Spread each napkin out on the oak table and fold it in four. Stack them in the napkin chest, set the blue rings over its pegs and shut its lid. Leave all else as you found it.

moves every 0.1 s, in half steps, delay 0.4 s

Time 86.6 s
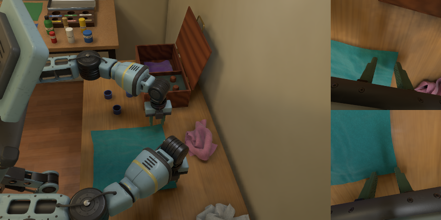C548 R521738362500600500598500518040e462682312 L507738434500600500598500517040e435680460

L500516500
R500504500
hold
hold
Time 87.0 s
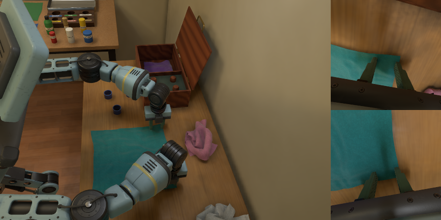C548 R521744362500600500598500518040e462685312 L507744433500600500598500517040e435682459

R500504500500500500497 L500504500500500500497
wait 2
L500504502500500502497
hold
R502504500500500500497 L500504500500500500497
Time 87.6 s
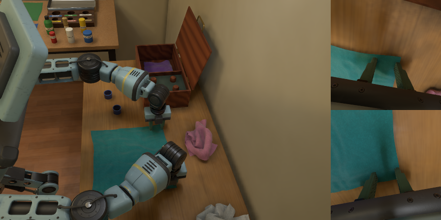C548 R521744362500600500598500518040e462686312 L507744433501600500598499517037e435683460

hold
R500504500500500500497 L500504502500500502497
hold
R500504500500500500497 L500504500502498500497
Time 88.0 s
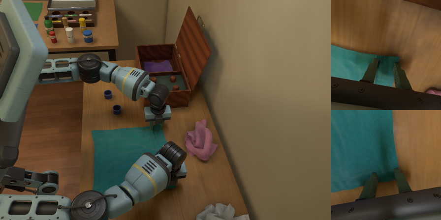C548 R520744362500600500598500518035e462686312 L507744433500600500598500517032e435683459

hold
R502504500500500500497 L498504502500500500497
hold
R500504500500500502497 L500504502500500502497
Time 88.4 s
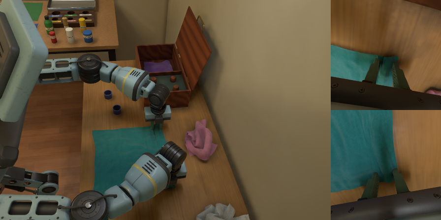C548 R521744362500600500598500518029e462686312 L507744433500600500598500518026e435683459

hold
R500504500500500500497 L500504500500500500497
hold
R500504498500500500497 L500504500500500500497
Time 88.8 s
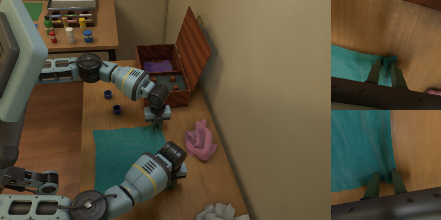C548 R521744362500600500598500518023e462686313 L507744433501600500598499518020e435683459

hold
R502504500500500500497 L500504500500500502497
hold
R500504500500500500497 L500504502500500500497
